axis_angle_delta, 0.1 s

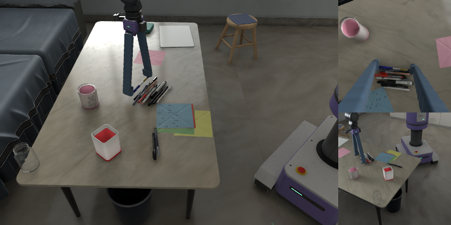R 569 -813 530, 1 -1 -100, -95 -32 0, 142. Camera 1172 7 1264, -52 -53 -68, -72 70 1

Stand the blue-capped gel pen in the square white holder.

position: 1.5 0.8 3.3; rotation: -0.96 0.20 0.20 0.1; gripper: 13.9
